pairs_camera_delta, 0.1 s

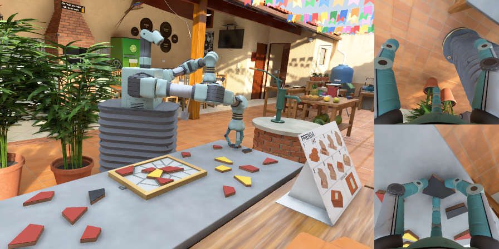R 272 114 1492, -6 97 23, 90 15 -41, 38, tips 0 -27 147, 23 13 146, -24 13 147. L 142 -194 1734, -6 97 22, 19 23 -95, 142, tips 0 82 147, 71 -41 147, -71 -41 147. Base. Camera 454, 6 -97 -23

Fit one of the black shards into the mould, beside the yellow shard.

R: position x=+0 y=-17 z=-8 rotation rx=+0.1 ry=+1.0 rz=+0.1 grip=-15 thumb thumb_x=+0 thumb_y=+5 thumb_z=-2 index index_x=-7 index_y=-3 index_z=-3 middle middle_x=+8 middle_y=-4 middle_z=-2 | L: position x=+0 y=+0 z=+0 rotation rx=+0.1 ry=+0.0 rz=+0.0 | base forward=+0 left=+0 turn_left=+0.0
